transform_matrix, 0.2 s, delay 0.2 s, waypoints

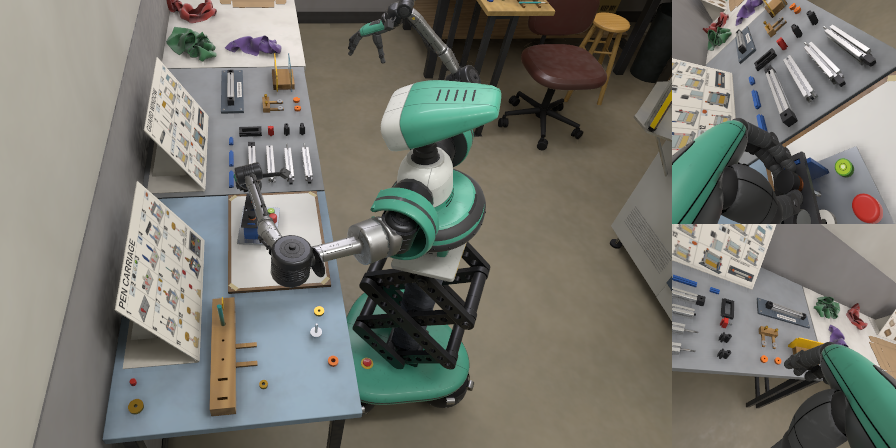R 404 -459 329, 0 1 -100, 100 0 0, 96, tips 15 -12 123, 21 106 124, 4 106 125, -13 107 122, -28 104 102. L 538 119 98, 0 0 -100, -55 84 0, 18, tips 16 -31 124, 23 -63 125, 6 -63 125, -9 -40 58, -21 -40 53. Base. Camera -90 1158 1286, 22 -64 -73, -92 -38 6
right matrix: -0.001 1.000 -0.004 0.404 1.000 0.001 0.006 -0.459 0.006 -0.004 -1.000 0.329; gripper: 0.096; thumb: 0.015 -0.012 0.123; index: 0.021 0.106 0.124; middle: 0.004 0.106 0.125; ring: -0.013 0.107 0.122; little: -0.028 0.104 0.102
left matrix: -0.837 -0.548 -0.001 0.538 -0.548 0.837 0.002 0.119 0.000 0.002 -1.000 0.098; gripper: 0.018; thumb: 0.016 -0.031 0.124; index: 0.023 -0.063 0.125; middle: 0.006 -0.063 0.125; ring: -0.009 -0.040 0.058; little: -0.021 -0.040 0.053
base: 0.000 0.000 0.000

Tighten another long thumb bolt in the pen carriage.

right matrix: 0.000 1.000 -0.001 0.404 1.000 0.000 0.000 -0.459 0.000 -0.001 -1.000 0.330
left matrix: -0.965 0.261 0.003 0.539 0.261 0.965 0.000 0.120 -0.003 0.001 -1.000 0.098; gripper: 0.003; thumb: 0.016 -0.043 0.120; index: 0.023 -0.059 0.124; middle: 0.006 -0.056 0.122; ring: -0.010 -0.041 0.057; little: -0.021 -0.041 0.051
base: 0.000 0.000 -0.001
